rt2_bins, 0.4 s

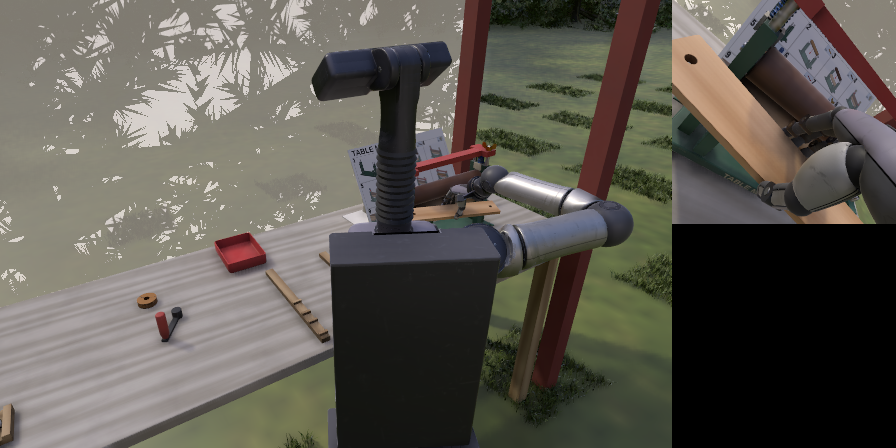R 505 -243 167, 18 14 -97, 95 25 21, 49, tips 9 23 104, 18 85 105, 3 84 106, -12 83 103. Base. Camera -669 113 771, 88 -2 -47, -3 -100 -3

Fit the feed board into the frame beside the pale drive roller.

0 162 93 123 120 113 170 145 128 128 128 128 128 128 128 128 128 128 128 128 128 128 128
